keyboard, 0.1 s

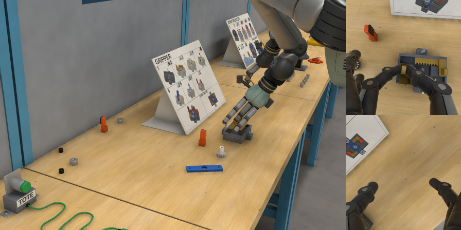R 364 475 1581, -16 92 36, 91 0 41, 89, tips 0 -54 146, 23 103 129, 0 53 147, -23 102 129. L 244 533 1311, -51 84 17, 42 7 91, 1, tips 0 11 144, 23 -77 145, 0 -8 146, -23 -78 145. Base. Camera 619, 1 37 93, 100 -4 0

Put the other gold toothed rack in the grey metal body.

L> d1 f5 s1 q1 j1 x1
